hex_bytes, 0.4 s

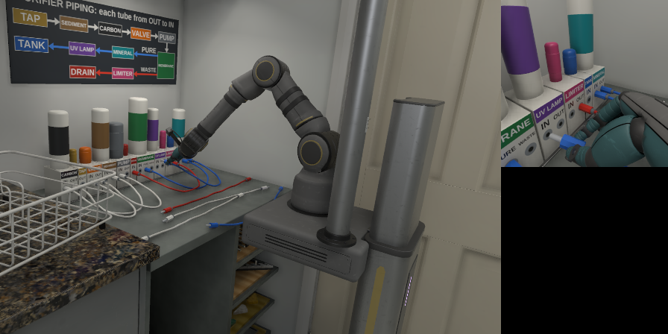R -255 363 1346, -69 68 23, 30 -2 95, 1, tips 13 30 104, 13 50 105, 5 38 53. Base. Camera 447, 2 26 97, 100 -9 0

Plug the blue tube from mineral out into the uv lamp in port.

7C48679556A4721977FFF800800800800800800800800800800800800
